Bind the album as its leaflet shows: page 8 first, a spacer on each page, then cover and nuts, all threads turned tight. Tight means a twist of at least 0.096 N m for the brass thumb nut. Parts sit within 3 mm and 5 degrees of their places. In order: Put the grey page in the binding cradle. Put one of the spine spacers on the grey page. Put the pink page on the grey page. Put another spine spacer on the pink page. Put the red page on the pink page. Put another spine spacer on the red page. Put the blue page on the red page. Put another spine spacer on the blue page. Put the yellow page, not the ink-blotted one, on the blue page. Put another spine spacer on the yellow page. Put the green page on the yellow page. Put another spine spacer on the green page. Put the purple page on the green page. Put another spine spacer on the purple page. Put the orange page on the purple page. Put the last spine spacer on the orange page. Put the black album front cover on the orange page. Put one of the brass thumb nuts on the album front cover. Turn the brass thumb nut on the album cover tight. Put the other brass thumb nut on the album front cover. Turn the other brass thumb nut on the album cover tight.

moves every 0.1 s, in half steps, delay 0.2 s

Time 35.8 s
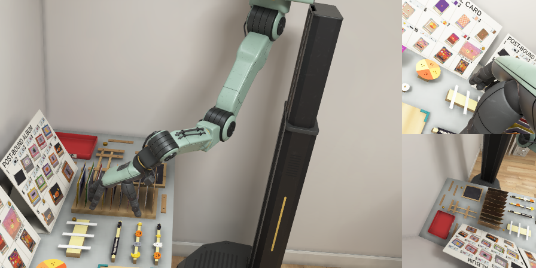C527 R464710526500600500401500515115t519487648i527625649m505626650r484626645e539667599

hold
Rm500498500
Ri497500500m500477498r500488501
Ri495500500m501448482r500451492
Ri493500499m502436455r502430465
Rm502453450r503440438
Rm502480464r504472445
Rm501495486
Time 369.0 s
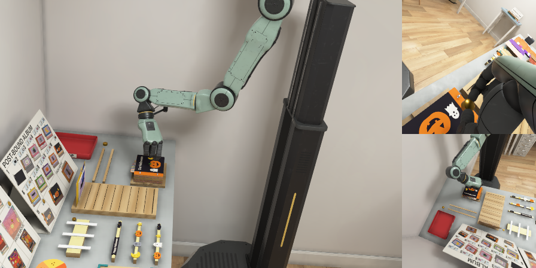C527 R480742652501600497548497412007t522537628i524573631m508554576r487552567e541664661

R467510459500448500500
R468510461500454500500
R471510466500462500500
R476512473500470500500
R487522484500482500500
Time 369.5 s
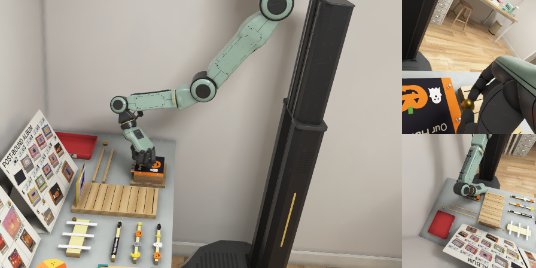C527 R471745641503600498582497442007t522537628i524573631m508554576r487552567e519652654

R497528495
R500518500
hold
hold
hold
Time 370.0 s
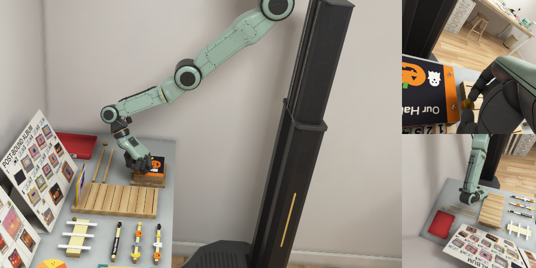C527 R469750639503600498586496449007t522537628i524573631m508554576r487552567e508644652

hold
Re508510500
Re516522500
Re521530499
Re521534499
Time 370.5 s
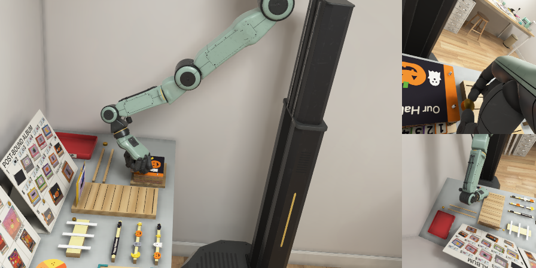C527 R469750639503600498586497449007t522537628i524573631m508554576r487552567e510646652

Re519532499
Re516528500
hold
Re504510499
hold
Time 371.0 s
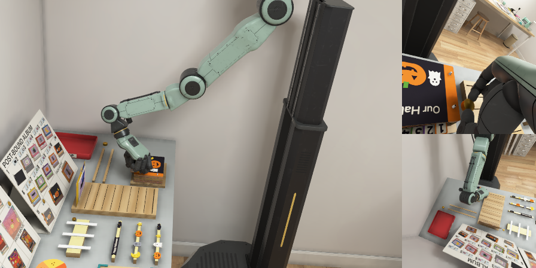C527 R469750639503600498586497449007t522537628i524573631m508554576r487552567e515654652

hold
hold
R504504507
R509508515
R508512516
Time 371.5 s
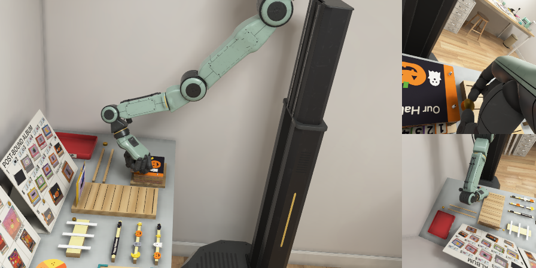C527 R469750639503600498586497449007t522537628i524573631m508554576r487552567e515655653

R507512514
R504508507
R501504504
R497502503
R497502503
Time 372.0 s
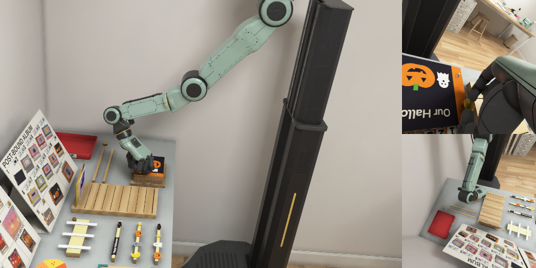C527 R471753643503600498586496449007t522537628i524573631m508554576r487552567e516655654

R499500506
R499500506
R500500500
R499500498
R499502496
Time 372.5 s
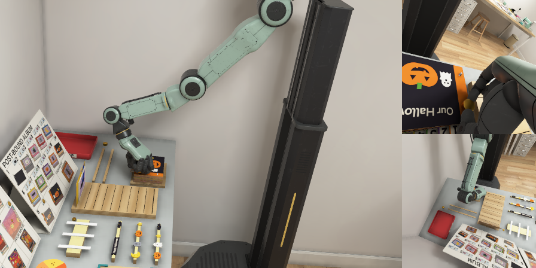C527 R471753644503600498586496449007t522537629i524573631m508554576r487552567e515654654

R500502494
R500500498
R501500502
R501502502
hold
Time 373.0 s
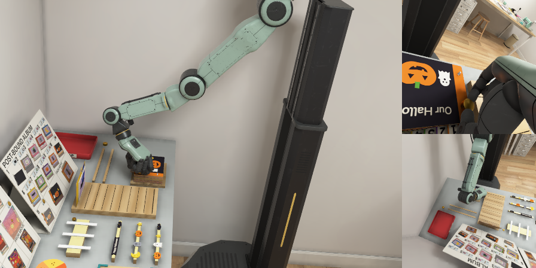C527 R471753643503600498586497449007t522537629i524572631m508554576r487552567e514654654

hold
hold
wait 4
R500502502
R500504502500502500500
R500502502500520500500
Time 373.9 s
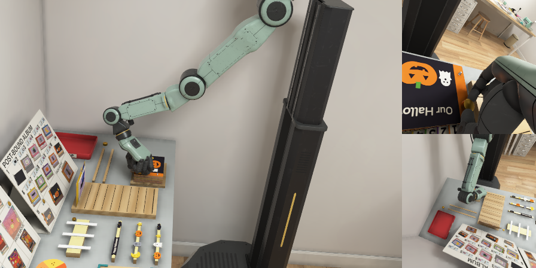C527 R471754643503600498586497449007t522537628i524573631m508554576r487552567e514654654

R498502501500542500500
R497502503500562502500
R497502503500578502500
R499502506500584500500
R499502506500584500500
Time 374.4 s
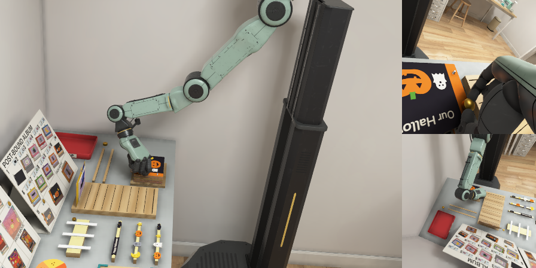C527 R470754643502600498561497421007t522537628i524573630m508554576r487552567e525662659

R499502504500584502500
R499502504500582502500
R500502506498582501500
R501502504500584502500
R501502504501582502500
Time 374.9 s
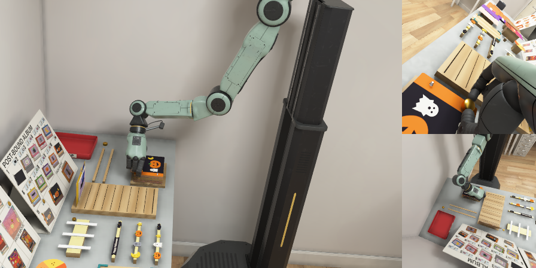C527 R470754644501600498487498401007t522537628i524573630m508554576r487552567e551672659

R503502505500580502500
R503502505500572502500
R503502503501564502500
R503502503501558502500
R503502503500552502500
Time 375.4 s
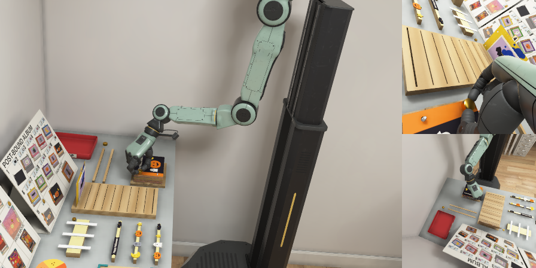C527 R470754645499600498420498440007t522537628i524573630m508554576r487552567e574676654

R503502503500546502500
R504502501501542502500
R504502501502540500500
R502502500500540500500
R502502500500538502500
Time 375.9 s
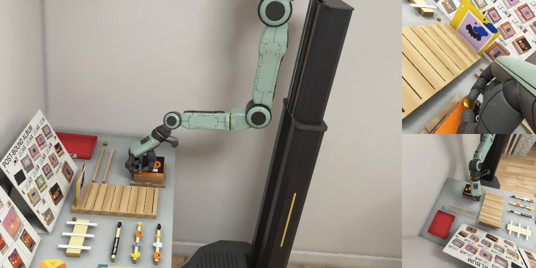C527 R470754646497600499403497476007t522537628i524573630m508554576r487552567e583676653

R504502501502536500500
R502502500502538500500
R502502500500538500500
R502502500500538500500
R502502500500540500500
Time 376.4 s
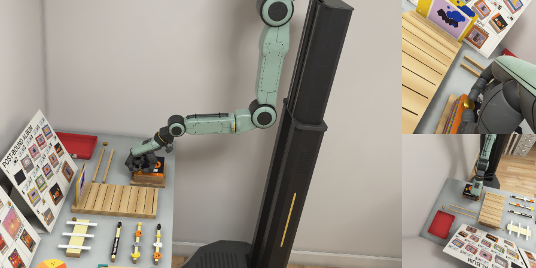C527 R471754646497600500401497513007t522537628i524572630m508554576r487552567e586675654

R502502500500540500500
R502502499500542498500
R502502499502548499500
R502502500502554500500
R502502499500560500500
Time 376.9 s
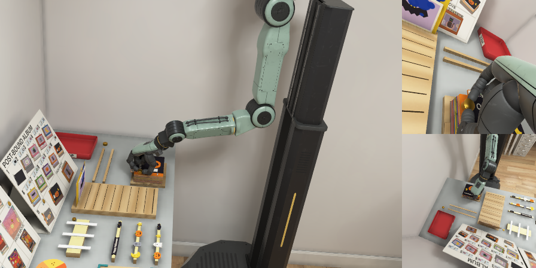C527 R471754646497600502416497555007t522537628i524572630m508554576r487552567e581676654

R502502499500568498500
R502502499500574498500
R501502496499578498500
R501502496499582498500
R501502496499584496500
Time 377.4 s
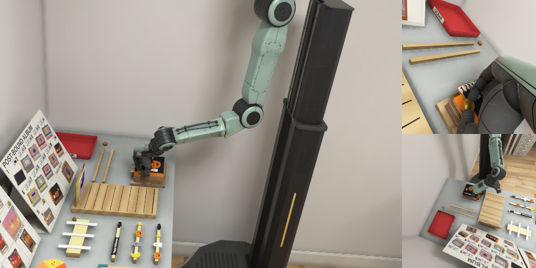C527 R472754646497600503461496592007t522537628i524572630m508554576r487552567e564675648

R499502496499578496500
R499500498499564496500t502505498
R500500500499546496500
R500500500499522498500
hold
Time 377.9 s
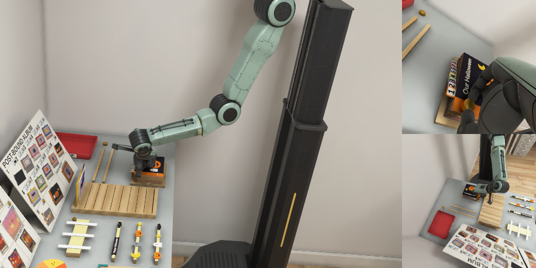C527 R472754645500600503529497596007t522537628i524572630m508554576r487552567e543669640

hold
R500502502499498498500t502504498i501496498
R500500502499494498500t500502499i500498499
R500498502498476500500t499500500i500501500
R499496504500456500500t500499500
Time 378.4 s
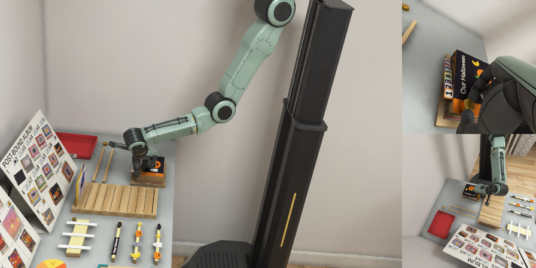C527 R473754645501600503533497594007t523536629i524572630m508554576r487552567e542669640

R499496504500438500500t500499500
R499498504498424500500t500499499i500501499
R499498504498418500500t500497500i500502500
R500498502500416502500t500496501i500504500
R500500502500418502500t500496500
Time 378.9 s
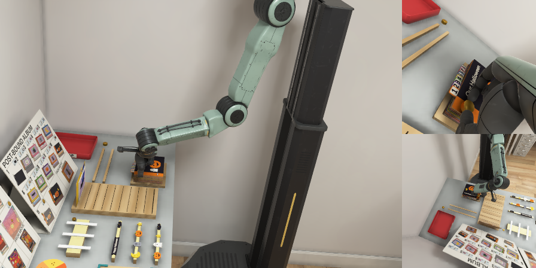C527 R472753646500600503473497596011t523534629i524574630m508554576r487552567e561674647

R500500502500424502500t500500499i499503500m500499505r500498504
R498500501498432501500t500502499i499502500m500498508r500499506
R498500500498440501500m500498509r500499506
R498500500499446504500t500502500m500500507r500499507
R498500500499450504500m500500506r500499506
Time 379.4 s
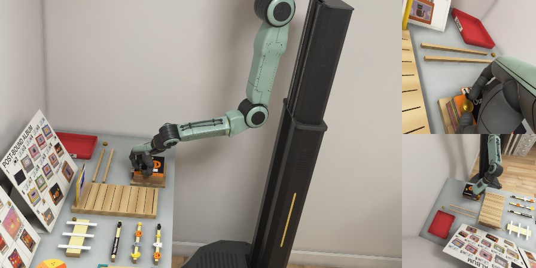C527 R472753646499600502421498562014t522532628i523579630m508552582r487550572e580676654

R498498500498456501500r500499505
R498500500498458500500
R498500501500460502500
R498498501500462502500
R498498500500462502500
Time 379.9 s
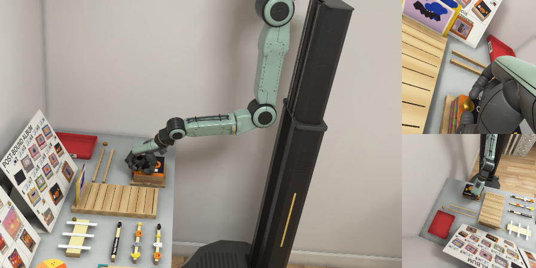C527 R471753646498600501402498518013t522534628i523579630m508552589r487549579e586675654

R498500500498462501500
R500500500498464500500
R498500500500464500500
R498500500500460500500
R498500500500458500500
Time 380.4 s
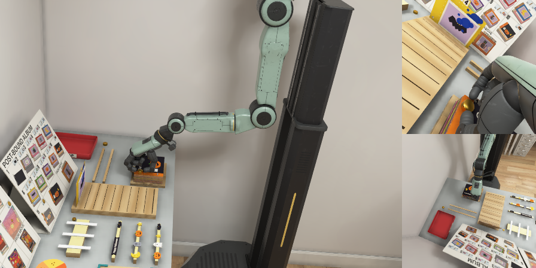C527 R471753646497600500401497485013t522534628i523579630m508552589r487549580e585675653

R498500500500458500500
R498500500500456500500
R498498500500450500500
R498500500500444500500
R498500500499436498500
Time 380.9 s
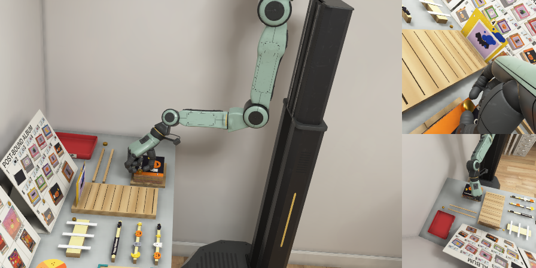C527 R470753645497600499416497446013t522534628i523579630m508552589r487549580e576676653

R499500498499428498500
R499500498500422498500
R500500498500420498500
R500500498500420498500
R500500498500418498500
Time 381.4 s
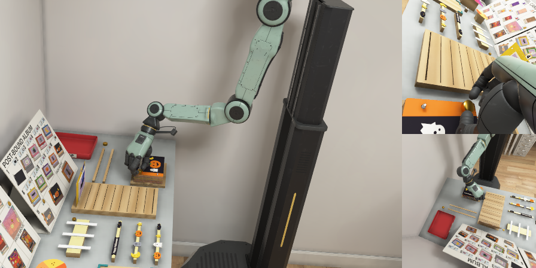C527 R470753645498600497468497405013t522534628i523579630m508552589r487549580e554673658

R500500498501416496500
R501500496503418497500
R503498497502418499500
R504498499502418499500
R502500499503424497500
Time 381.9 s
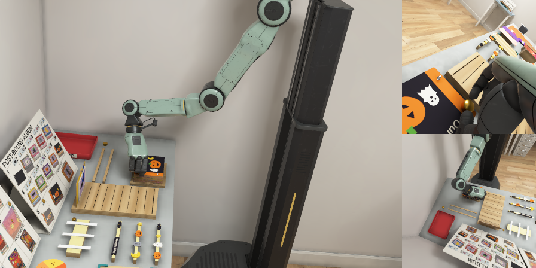C527 R470753644500600497551497414013t522534628i523579630m508552589r487549580e529663659

R502502499503436497500
R502502500502456499500
R502502500502480499500
R502500500
hold
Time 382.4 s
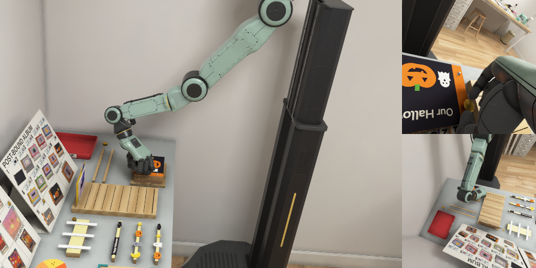C527 R471753643502600498586497449013t522534628i523579630m508552589r487549580e515655654

R500500500500500500500
hold
hold
R500500500500502500500t500503500i501497500
R500502500t500505500i501495500
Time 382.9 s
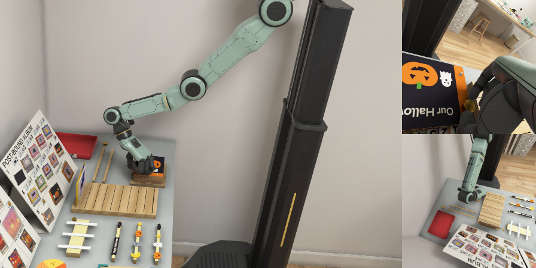C527 R471753643503600498586497449013t522534628i523579630m508552589r487549580e515655654

R500502500500502500500
Rt500498500i500495500
R502500499500504500500t500498500i500499500
R500500498500510500500t500501499i500498499m500500499r500500499
R498500501500526500500t500505498i500497498m500500497r500500496
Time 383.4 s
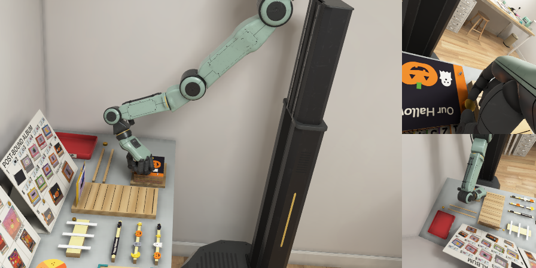C527 R471754643503600498585497447009t522535629i524574631m508552589r487549580e515655655

R498500501500544500500i501496498m500500496
R500502502500562500500i501496498m500500496r500500496
R500500502500574500500t501505499i501494498m500500496r500500497
R499500504500580500500m500500496r500500497
R500502502500582502500m500500496r500500497
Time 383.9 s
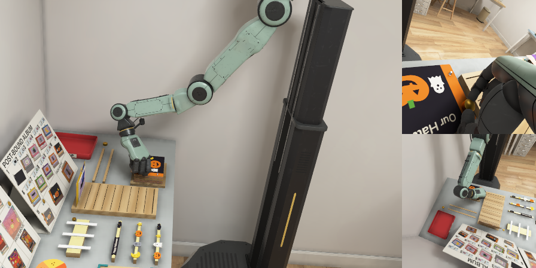C527 R470754644502600498551497414007t522537628i524573630m508552584r487549574e527662659

R500502502500582502500t501505498m500500496r500501497
R499502504500582502500
R501502504500582502500m500501497r500501497
R501502502500582502500
R501502502500580502500
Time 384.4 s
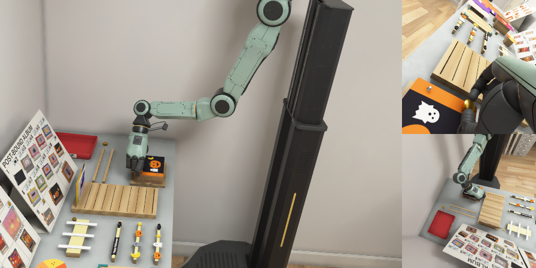C527 R470754644500600497475497403006t522537628i524572630m508552578r487550570e553673659

R501502502501578502500m500501498r500501498
R501502502501570502500
R501502502501560502500
R501502502501554502500
R502502500501550502500
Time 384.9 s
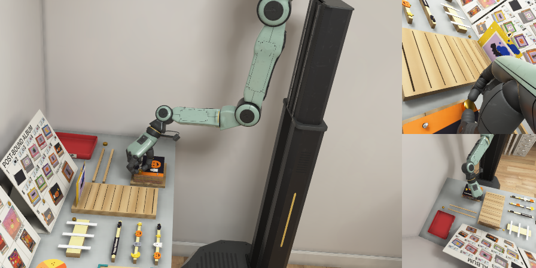C527 R470754645498600498416497446007t522537628i524573630m508554575r487551567e575676653

R502502500502544500500
R502502500502540500500
R502502500502540500500
R502502500500538500500
R502502500500538500500
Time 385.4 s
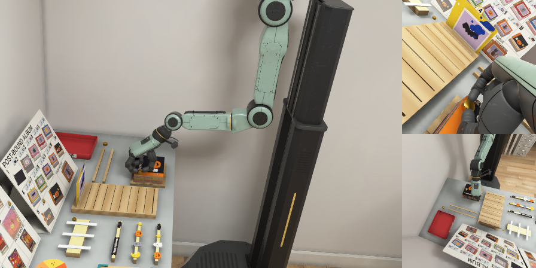C527 R471754646498600500402498482007t522537628i524573630m508554575r487551567e584675653

R502502500502538500500
R502502500501536502500
R502502499500536500500
R502502499500538500500
R502502500500540500500
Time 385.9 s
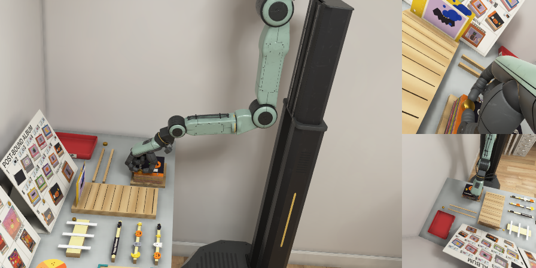C527 R471754646497600500402497518007t522537628i524573630m508554575r487551567e586675654

R502502500500540500500
R502502499500544500500
R502500499500550500500
R502500500500554498500
R502502499500562498500
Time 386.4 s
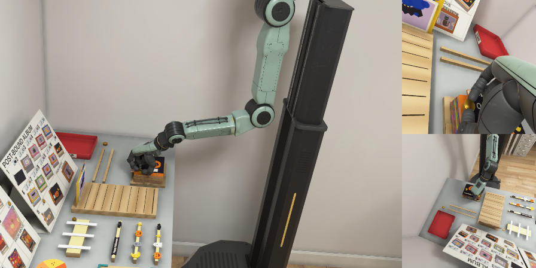C527 R472754646497600501418497556007t522537628i524573630m508554575r487551567e581676654

R502502499500570498500
R500502498500574498500
R500502498500578498500
R500502498500580498500
R500502498499582498500
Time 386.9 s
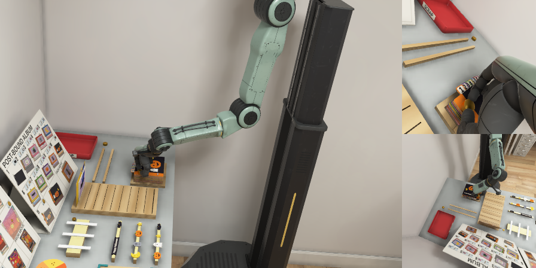C527 R472754645498600503471497596007t522537628i524573630m508554575r487551567e563675647

R500500498499576498500
R500500498499562496500
R500502498499544496500
R500500500499520498500
hold
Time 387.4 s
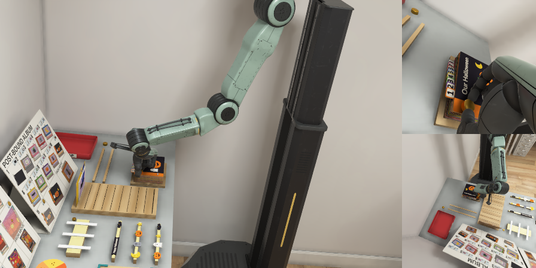C527 R472754645500600504535497594007t522537628i524573630m508554575r487551567e542669640

Rt502505499r499501500
hold
Rt501503499i500497499
R500502500500498500500t500501500i500499500r501499500
R500500500500490500500t499500500i500501500
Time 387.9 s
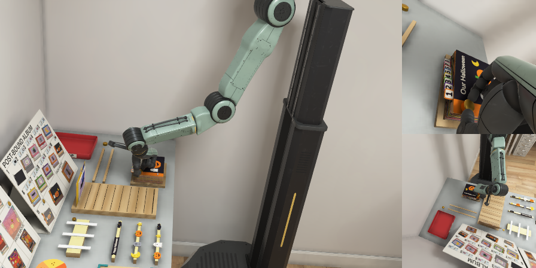C527 R473754645501600503535497594007t522537629i524572630m508554575r486552567e542668640

R500498502500472500500t500499500
R500496502500454500500i500501499
R499498504500436500500t500498499
R499500504500422502500t500496500i500503500
R500500502500418502500t500496499
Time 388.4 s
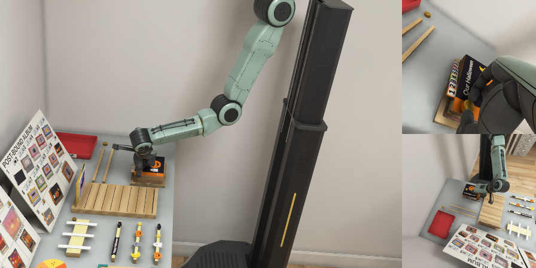C527 R472753645500600503493497600010t522535628i524574630m508554575r487551567e553672643

R500500502500418502500t500498500i500503500m500499502r500499502
R497500503500422502500t500501500i500502500m500499507r500498506
R498500501500426502500i499502500m500499510r500497508
R498498501499434504500m500499509r500498507
R498498501499442504500m500500507r500500506
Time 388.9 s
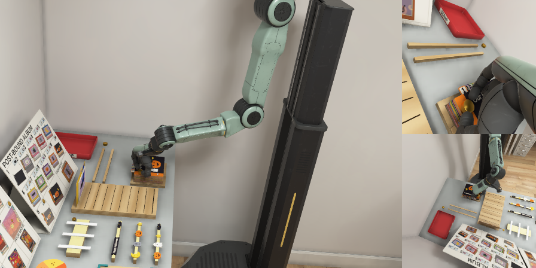C527 R472753646499600503432498573014t522533628i524578630m508553582r487549573e575676652

R498500500498446501500r500501504
R498500500498452501500r500501503
R498500501500460502500
R500500500500462502500m500500501
R498498500498462501500
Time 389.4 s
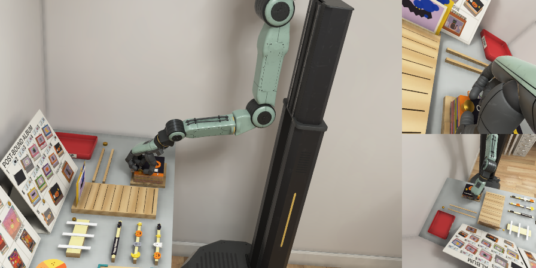C527 R471753646498600501404498529014t522533628i523579630m508553589r487549579e585675654

R498498501498462501500
R498500501500462500500
R498502500500464500500
R498500500500464500500
R498500500500462500500
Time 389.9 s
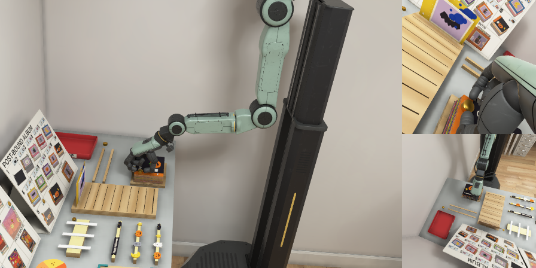C527 R471753646497600500400497492014t522533628i523579630m508552590r487549579e586675653

R498500500500460500500
R498500500500458500500
R500500500498458500500
R498498500498456500500
R498500500500448500500
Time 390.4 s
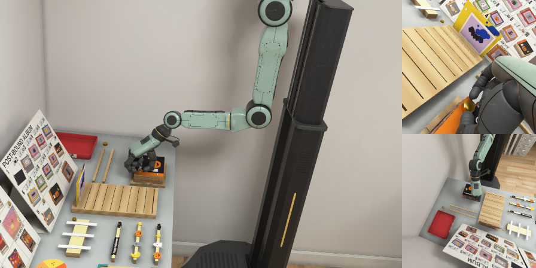C527 R470753645497600499409497458014t522533628i523579630m508552590r487549579e580676653

R498500500500442500500
R499500498500436498500
R499500498500428498500
R499500498500422498500
R500500498500420498500
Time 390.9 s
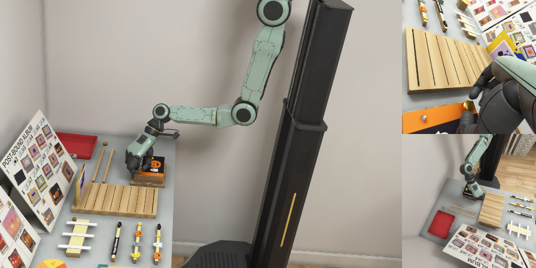C527 R470753644498600498448497415014t522533628i523579630m508552590r487549579e564675656

R500500498500418498500
R500500498500418498500
R500500498501418496500
R502500499501418496500
R502500499500418498500
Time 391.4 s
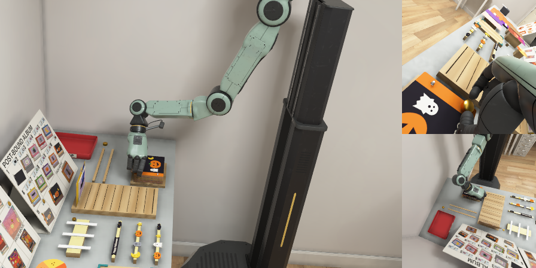C527 R470753644499600497523497403014t522533628i523579630m508552590r487549579e538668660

R503500497502418499500
R503500497503426497500
R502502499503438497500
R502502500502458499500
R502500500502482499500
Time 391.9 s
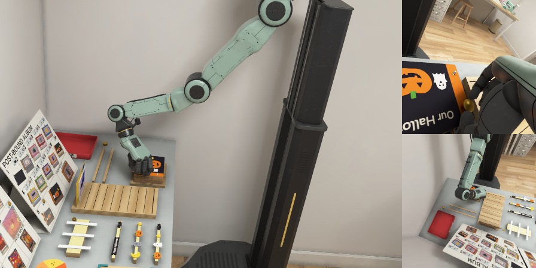C527 R471754643502600497581496442014t522533628i523579630m508552590r487549579e516656656

hold
hold
hold
Rt500503500i500497500
R502502500501502502500t500505500i500495500
hold
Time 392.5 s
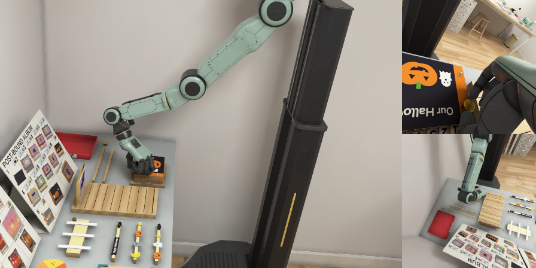C527 R471754643503600498586496449013t522533628i523579630m508552590r487549579e514654654

R502500500500502500500t500498500i500495500
R500500500500504498500i501495500
R500500500500510500500i501495500
R498500501500526500500t500502499i500499499
R498500501500544500500t501504499i500498498m500500497r500500498
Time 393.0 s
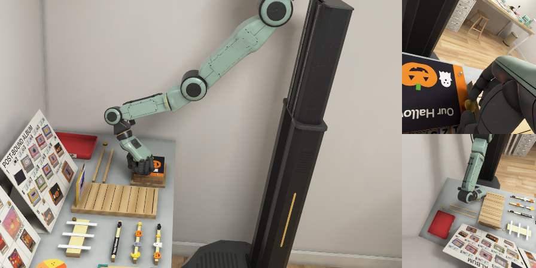C527 R471754643503600499583497445010t522533628i524572631m508552590r487549579e516656655

R497500503500562500500t501506498i501497497m500499496r500500496
R497500503500574502500i501496498
R500502502500580502500t501505499i501494498m500500496r500500497
R500500502500582502500m500500496r500500497
R499500504500582502500m500500496r500500497
